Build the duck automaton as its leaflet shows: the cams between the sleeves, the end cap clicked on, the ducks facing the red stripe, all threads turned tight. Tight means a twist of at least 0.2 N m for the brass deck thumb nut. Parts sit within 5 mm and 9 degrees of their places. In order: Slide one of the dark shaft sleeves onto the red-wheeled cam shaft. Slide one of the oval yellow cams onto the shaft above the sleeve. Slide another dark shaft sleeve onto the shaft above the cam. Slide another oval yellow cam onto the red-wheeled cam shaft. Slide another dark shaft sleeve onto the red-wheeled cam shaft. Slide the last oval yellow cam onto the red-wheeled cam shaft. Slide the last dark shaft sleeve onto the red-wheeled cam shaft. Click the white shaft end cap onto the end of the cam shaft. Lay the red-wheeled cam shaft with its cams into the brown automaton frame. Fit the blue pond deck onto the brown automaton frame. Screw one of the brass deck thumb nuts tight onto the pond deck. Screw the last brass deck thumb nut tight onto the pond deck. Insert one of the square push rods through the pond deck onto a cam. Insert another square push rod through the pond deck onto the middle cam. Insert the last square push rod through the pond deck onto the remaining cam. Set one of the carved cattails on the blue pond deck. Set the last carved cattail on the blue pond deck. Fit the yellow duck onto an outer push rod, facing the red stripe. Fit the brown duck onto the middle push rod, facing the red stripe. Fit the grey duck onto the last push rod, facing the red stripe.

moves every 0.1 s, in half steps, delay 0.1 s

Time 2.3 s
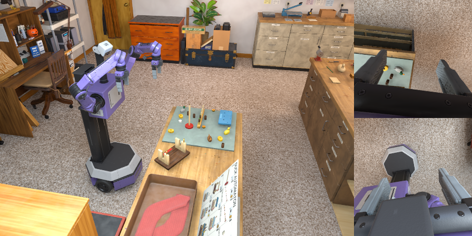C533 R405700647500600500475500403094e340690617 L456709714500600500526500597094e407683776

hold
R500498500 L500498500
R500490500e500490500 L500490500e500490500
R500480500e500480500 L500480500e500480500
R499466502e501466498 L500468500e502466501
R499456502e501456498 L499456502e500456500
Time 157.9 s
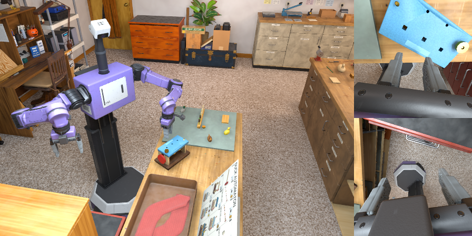C533 R373697480500600500404500474094e307675520 L486739569499600499463499407040e492700653

L609532571e512520568
L606534576501502498500e509520569
L601538582e506520569
L596540589e504518568
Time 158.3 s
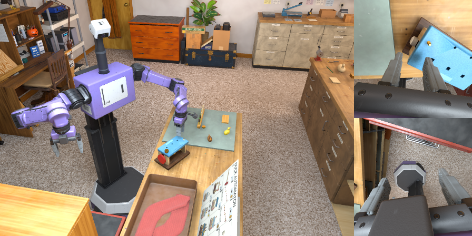C533 R373697480500600500404500474094e307675520 L505744581499600499461499408040e494703665

L591542592501502498500e501516573
L587542594e499514569
L582542598501502498500e495512571
L579540601e493508570
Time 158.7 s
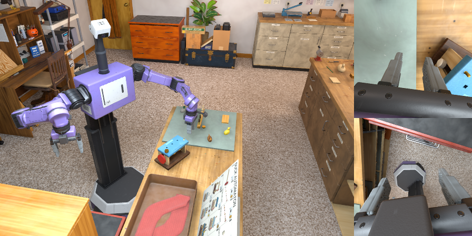C533 R374697480500600500404500474094e307675520 L520752596499600499460499408040e494706677

L573538606e491504573
L567534612501502498500e491494576
L560530617e490482580
L555528618
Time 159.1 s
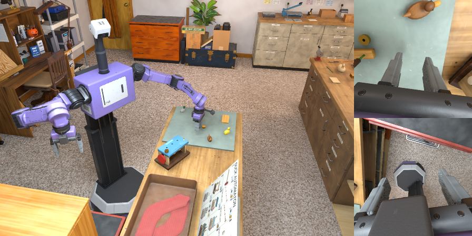C533 R374697480500600500404500474094e307675520 L533758614500600500459500409040e493705690

L546526609
L539524596500502500500
L527530567
L516534542
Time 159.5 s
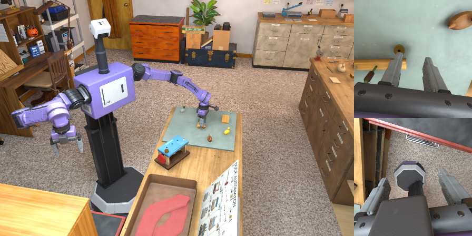C533 R373697480500600500404500474094e307675520 L540762632500600500459500409040e490702700

L509526519
L502514507
hold
hold
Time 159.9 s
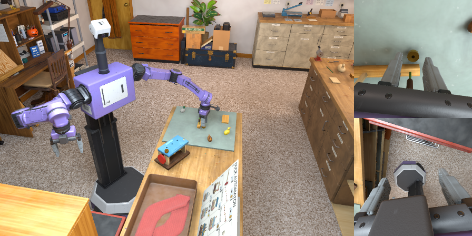C533 R374697480500600500404500474094e307675520 L542766636500600500458500409040e490703701

hold
L500504500500494500500
L498512499500488500500
L498522499500482500500
L498532499500482500500e495518496
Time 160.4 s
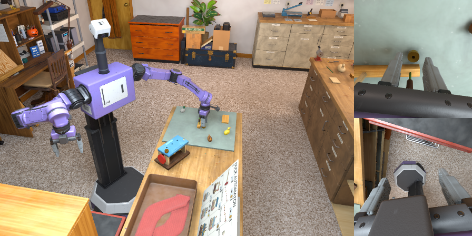C533 R373697480500600500404500474094e307675520 L542768636500600500463500407040e490703701

L500534500500486500500
L500532500
L500520500
hold
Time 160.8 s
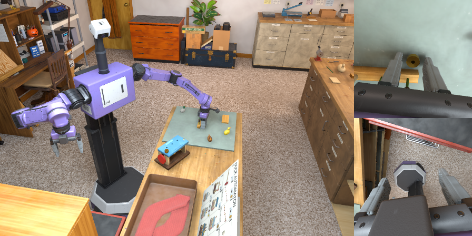C533 R374697480500600500404500474094e307675520 L542773636500600500469500405040e489706700

hold
L500500500500500500460
hold
hold
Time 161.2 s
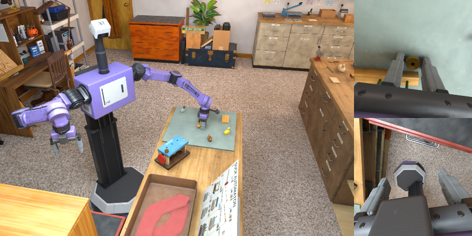C533 R373697480500600500404500474094e307675520 L542774636500600500469500405023e489706700

hold
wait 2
L498480496
L493460490500498500500
L480446463498488499500
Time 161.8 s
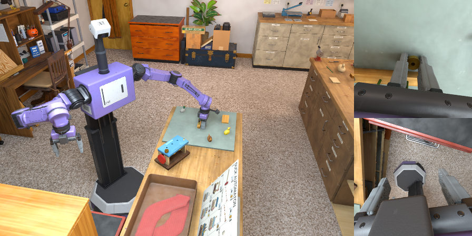C533 R374697480500600500404500474094e307675520 L542772635500600500469500405022e490705700

L465448437500478500500
L451448411500466500500e514498461
L445448400500460500500e518500446
L446448398501454498500e516500442
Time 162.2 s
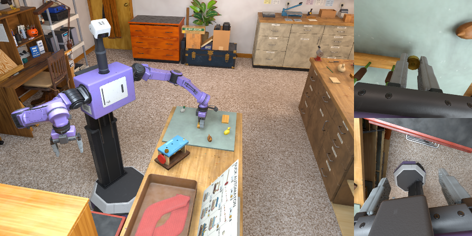C533 R373697480500600500404500474094e307675520 L536763625500600500482500402022e492704695

L447450403500452500500e516496438
L451452409500450500500e515492436
L453454413500452500500e512488440
L453454415500452500500e513484432
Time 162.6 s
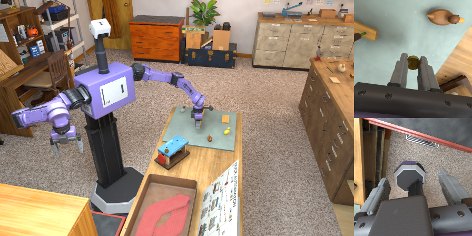C533 R373697480500600500404500474094e307675520 L527755608501600500510500401022e494703684

L455454417500452500500e510482433
L454454414500450500500e508478429
L453452413500452500500e506474422
L449450407500452500500e502470417
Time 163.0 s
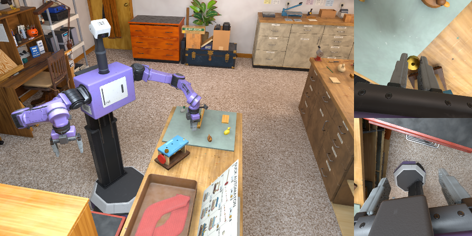C533 R373697480500600500404500474094e307675520 L519747594501600501538500407022e496699672

L447448406500454500500e497466413
L451454411500460500500e493466415
L458460422501468498500e489470424
L465470437498476499500e490476440
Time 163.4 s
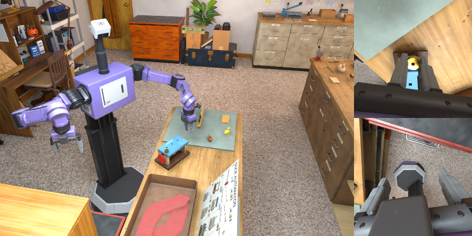C533 R373697480500600500404500474094e307675520 L511739579501600501560501420022e495694658

L473480450498484499500e490482450
L480496463498490499500e491494466
L486506472e491500471
L492510484e495504484
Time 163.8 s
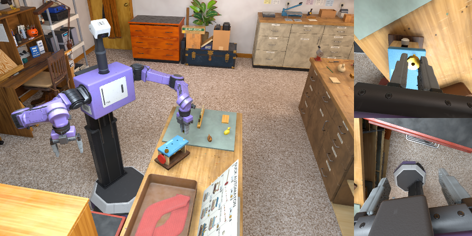C533 R373697480500600500404500474094e307675520 L506736570501600501567500426022e493692651

Le498504493
hold
L499500502
hold
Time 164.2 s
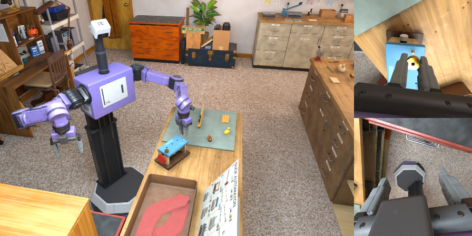C533 R373697480500600500404500474094e307675520 L505737568501600501568500426022e493692650

hold
L500514500502500501500
L502526501
L502536501
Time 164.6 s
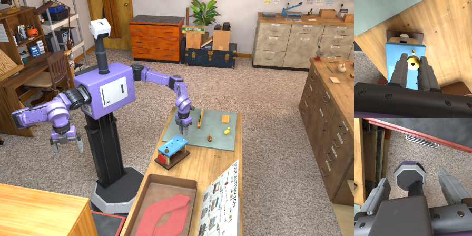C533 R373697480500600500404500474094e307675520 L505738568501600501568500426022e493693650

L503536500501498498500
L500532500
L500526500
L500522500e497516498
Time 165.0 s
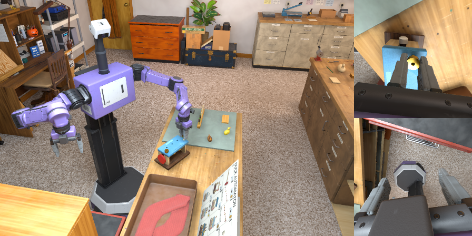C533 R373697480500600500404500474094e307675520 L505745568501600502568501427022e492695650

L500520500e497516498
L500514500
hold
hold
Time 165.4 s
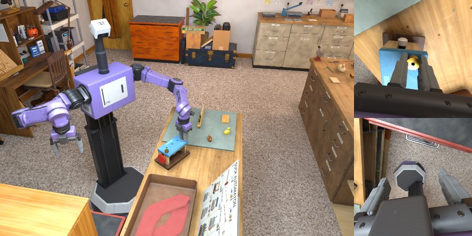C533 R373697480500600500404500474094e307675520 L505747568501600502568501427022e492697650

L499504502500526500500
L499504502502552501500
L500504500502590501500e496518499
L500504500503614502500
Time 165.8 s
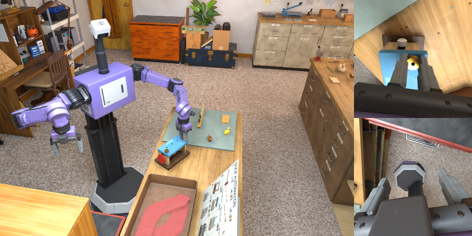C533 R373697480500600500404500474094e307675520 L505747568502600502555501416022e492698650

L500504500502630504500e492526497
L500504500502636504500
L500504500502638504500e492526494
L500504500503638502500
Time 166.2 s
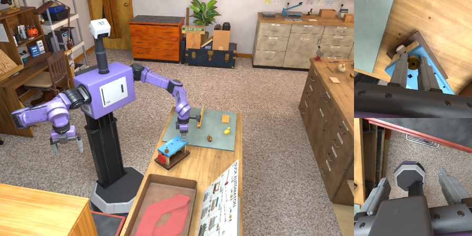C533 R373697480500600500404500474094e307675520 L505747569502600502484502401022e491701650

L500502500503638502500e490526493
L501502498503638502500
L500502497503640502500e489524492
L500502497503640502500
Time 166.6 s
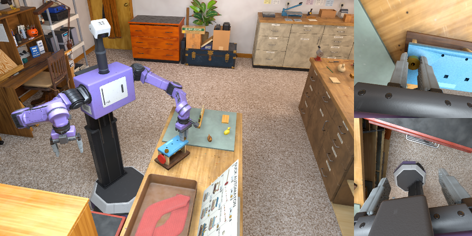C533 R373697480500600500404500474094e307675520 L505747569502600502418502442022e489705649

L500502497503640502500e488524493
L500502497503636502500
L500502497502618504500e488522493
L497502498500594503500
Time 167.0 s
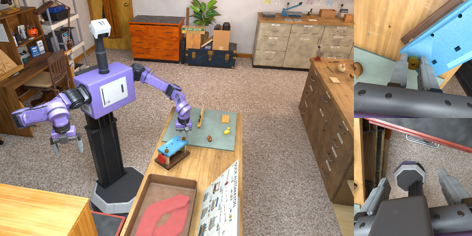C533 R373697480500600500404500474094e307675520 L506747569502600502402502518022e488708648

L497502498500560503500
hold
L497502498
hold
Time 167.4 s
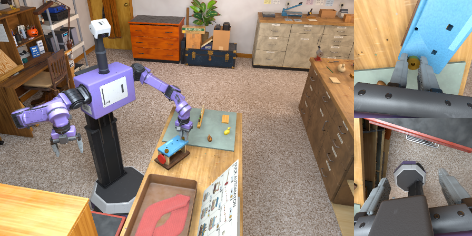C533 R374697480500600500404500474094e307675520 L506747569502600502413501550022e487709648

hold
L497502498500500500511
hold
hold
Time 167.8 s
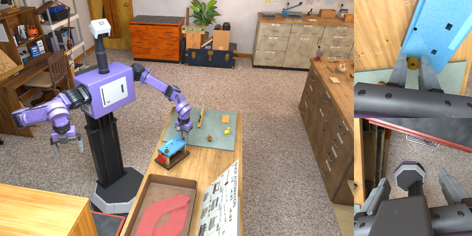C533 R373697480500600500404500474094e307675520 L505748568502600502414501550033e487710648

hold
L502500501499496502500
L502500501499476502500
L502500501500450500500e503494500
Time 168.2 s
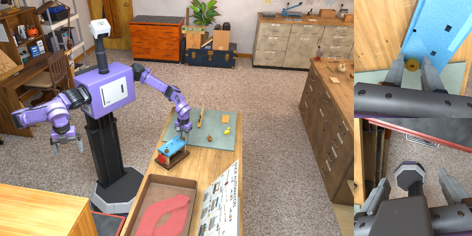C533 R373697480500600500403500474094e307675520 L505748568502600501413501549033e487709648

L500500500500416497500
L500500500500392497500e506486505
L500500500497376498500e508486506
L499498502497370498500
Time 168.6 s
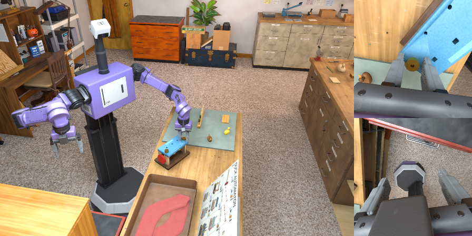C533 R373697480500600500404500474094e307675520 L505748568502600502400502503033e488707648

L499500502497366498500e509482504
L500498500500366497500
L500500500498366499500e506482502
L500500500498366499500
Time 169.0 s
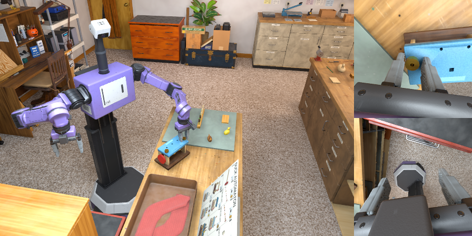C533 R373697480500600500404500474094e307675520 L505748568502600502427503432033e490703649

L500500500497366498500e506484505
L502500501498368496500
L500498500498368496500e506482502
L500500500500368497500
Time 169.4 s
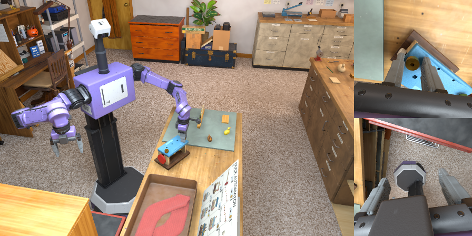C533 R373697480500600500404500474094e307675520 L505748568502600502496502400033e491700650

L500498500498366499500e504482501
L500500503498366499500
L499500502497366498500e506480502
L499500502498366496500e505480504
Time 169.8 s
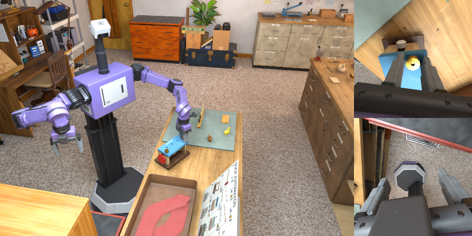C533 R373697480500600500404500474094e307675520 L505748568501600502567501426033e492696650

L498500499497368498500
L500500500498368499500e503480502
L500498500498368499500
L502500501498366499500e503480500
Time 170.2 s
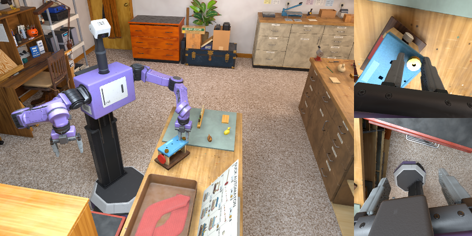C533 R373697480500600500404500474094e307675520 L505748568501600502600499495033e493693650

L502498501498366496500
L500500500498366496500e502482504
L500498500497366498500
L500500500498366499500e501482498
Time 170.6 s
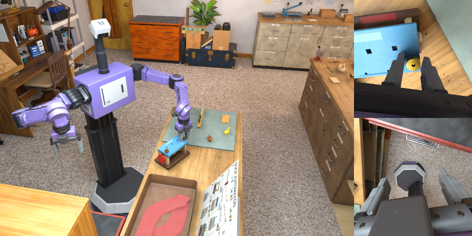C533 R373697480500600500404500474094e307675520 L505748568502600502575497567033e493689651

L500500500498366499500
L500500500498368499500e500480500
L500500500497368498500
L500498500497368498500e500478500
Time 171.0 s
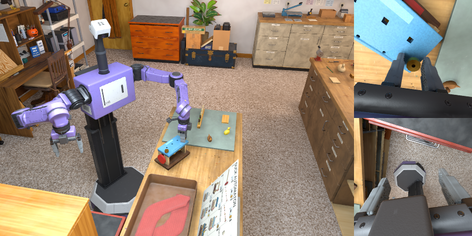C533 R373697480500600500404500474094e307675520 L505748568501600502506498600033e493685650

L500500500498366496500
L500498500500370497500e498476493
L500500500500392497500
L497500500498418499500e496468495
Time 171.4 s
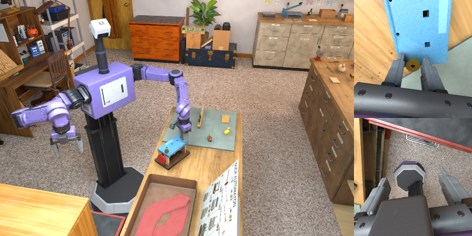C533 R373697480500600500404500474094e307675520 L505748568501600502429500571033e493681650

L499500502498444499500e491444488
L500498503498468499500e492448491
hold
L502500501500496500500
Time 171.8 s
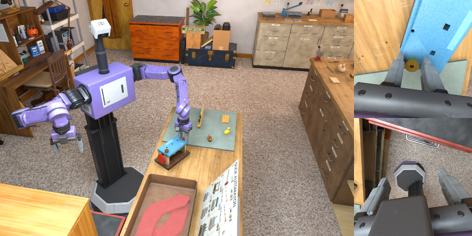C533 R373697480500600500404500474094e307675520 L505748568502600502414501551033e492673648

L500500500
hold
L500500500500500500467
hold
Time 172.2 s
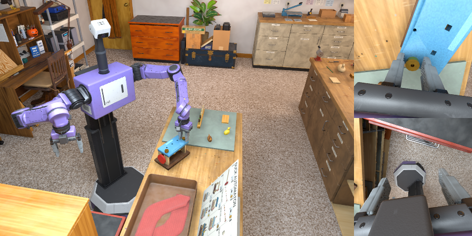C533 R374697480500600500404500474094e307675520 L505748568502600502414501550031e492673648

hold
hold
L500500500500502500500
L500500500500520500500e497488498
L500500500500546503500
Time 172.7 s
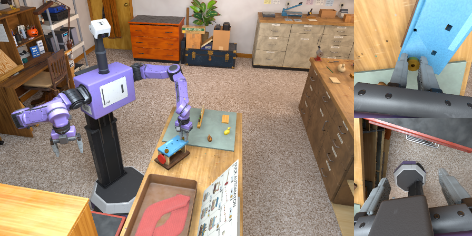C533 R373697480500600500404500474094e307675520 L506748568502600502415500552022e492673648

L500500500500582503500
L500500500500612503500
L500500500502630504500e506528505
L500500500503638502500
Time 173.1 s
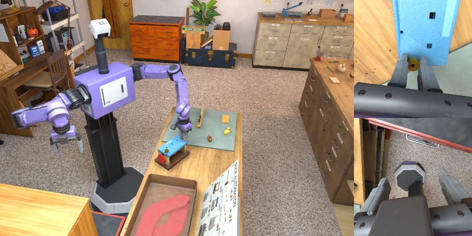C533 R373697480500600500404500474094e307675520 L505748569502600501456500590022e492674649

L500500500503640502500e506536505
L500500500503640502500
L498500499505640504500e502530504
L498500499505640504500
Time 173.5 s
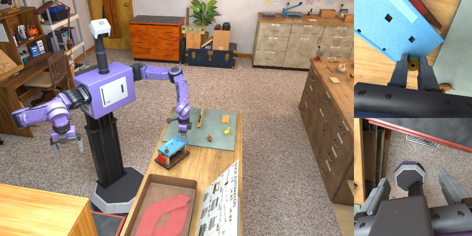C533 R373697480500600500404500474094e307675520 L505748569502600501536498593022e493679650

L498500499503642502500e503532500
L498500499503642502500
L498500499502640504500e500532503
L498500499502640504500
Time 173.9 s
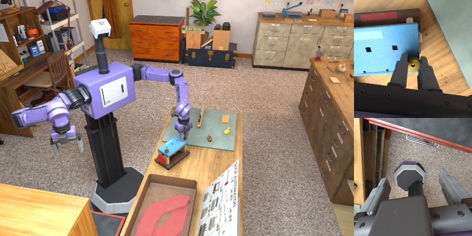C533 R374697480500600500404500474094e307675520 L506748569501600502593498537022e493683650

L498500499502640504500e500530497
L498500499503642502500
L498500499502640504500e498528499
L498500499502640504500
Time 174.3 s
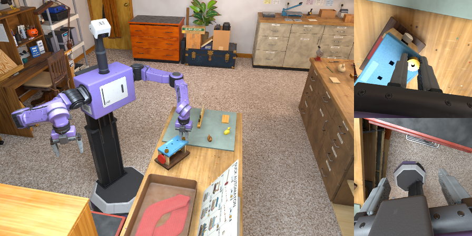C533 R374697480500600500404500474094e307675520 L506748569502600502590499457022e493688651

L497500498502640504500e497530498
L497500498502642504500
L497500498502642504500e496530499
L497500498502642504500
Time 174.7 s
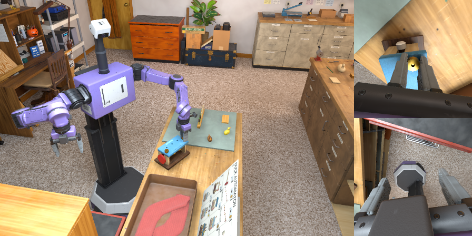C533 R374697480500600500404500474094e307675520 L506748569502600502530501405022e493692651

L497498498503640502500e495526496
L498498499503640502500
L497498500503640502500e495526494
L497498500503642502500
